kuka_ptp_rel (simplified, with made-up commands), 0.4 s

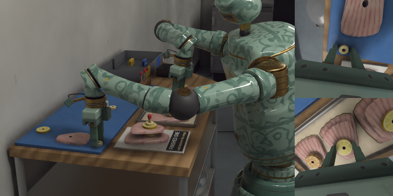R joints 118 33 -87 139 -124 119 100, 377 -119 63, 13 -9 -99, -55 -83 0, 44. L joints 100 28 -70 62 121 -126 58, 673 235 26, 0 0 -100, -32 -95 0, 36. Torso joints 160. Base. Camera 572 1511 601, -4 -95 -32, -100 5 -1

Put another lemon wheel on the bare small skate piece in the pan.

R: PTP_REL {A1 -0.31, A2 0.57, A3 0.29, A4 0.15, A5 0.16, A6 -0.36, A7 -0.16}
R: GRIP(56.0)
L: PTP_REL {A1 -0.04, A2 -0.16, A3 -0.01, A4 -0.32, A5 -0.15, A6 0.09, A7 -0.22}
L: GRIP(33.2)
